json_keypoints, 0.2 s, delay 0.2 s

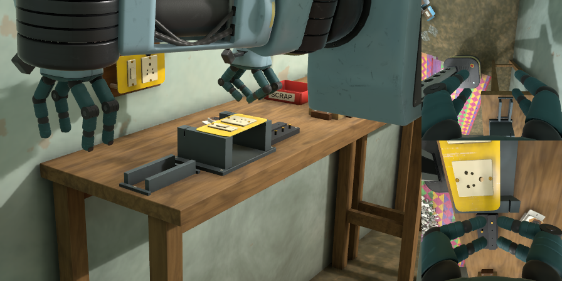R 440 -196 91, 0 1 -100, 100 -1 0, 13, tips 19 -15 109, 19 15 109, -19 15 109, -19 -15 109. L 380 328 165, 0 0 -100, 100 0 0, 75, tips 19 46 131, 19 -45 131, -19 -45 131, -19 45 131. Base. Camera -311 898 434, 59 -75 -31, -79 -62 0
{"right": {"points": [440.0, -197.9, 210.6, 423.6, -196.3, 90.6, 456.9, -196.5, 90.7], "thumb": [18.6, -14.9, 109.3], "index": [18.6, 14.6, 108.9], "middle": [-18.6, 15.0, 108.8], "ring": [-18.6, -15.0, 108.8]}, "left": {"points": [379.9, 327.6, 284.9, 426.8, 327.6, 164.8, 332.3, 328.1, 165.0], "thumb": [18.6, 45.5, 130.9], "index": [18.6, -45.2, 130.9], "middle": [-18.6, -45.3, 131.3], "ring": [-18.6, 45.3, 131.0]}, "base": [0.0, 0.0, 0.000]}

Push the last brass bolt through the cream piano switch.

{"right": {"points": [440.3, -250.2, 152.6, 423.2, -249.5, 32.7, 457.0, -249.7, 32.6], "thumb": [18.6, -14.7, 109.2], "index": [18.6, 14.7, 108.8], "middle": [-18.6, 14.4, 108.8], "ring": [-18.6, -14.6, 108.7]}, "left": {"points": [380.0, 328.0, 284.5, 427.2, 328.1, 164.4, 332.1, 328.5, 164.7], "thumb": [18.6, 45.7, 130.9], "index": [18.6, -45.6, 130.9], "middle": [-18.6, -45.6, 131.3], "ring": [-18.6, 45.7, 131.0]}}
